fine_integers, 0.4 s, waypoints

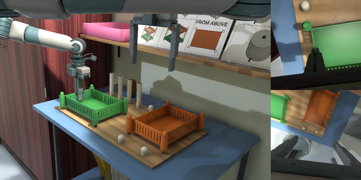R 502 -316 1089, 0 0 -100, 0 -100 0, 128. L 647 162 806, 0 0 -100, -17 -99 0, 3. Base. Camera -187 -693 1275, 80 50 -34, 55 -84 4
50187,-31587,108896,-31400,-1,36,12800,64732,16183,80637,-31301,2611,14,282,0,0,0

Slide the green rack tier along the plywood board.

50191,-31595,108892,-31416,-5,44,12800,64421,14107,81756,-31321,2477,-17,0,26,34,4
